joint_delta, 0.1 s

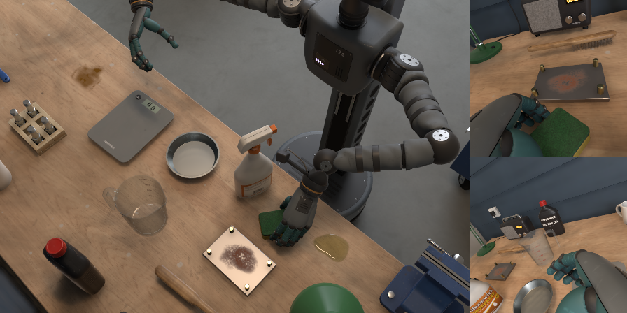R joints 72 76 -39 72 -52 80 -159, 458 -323 228, -4 86 -50, 100 3 -2, 80, tips 15 -1 124, 21 95 125, 4 94 125, -12 95 122, -28 96 107. L joints 113 52 -119 107 60 -56 102, 538 182 29, 16 -30 -94, -89 -46 0, 80, tips 15 -1 126, 21 -94 126, 4 -97 125, -12 -98 122, -28 -96 106. Torso joints 645. Camera 957 468 1232, -35 -37 -86, -69 72 -3

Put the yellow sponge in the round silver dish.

R500500500500500500500501t501499500i501500500m500500500r500500500l500499500 L500500500500500500500492t500496498i500507499m500510500r500508500l500507503
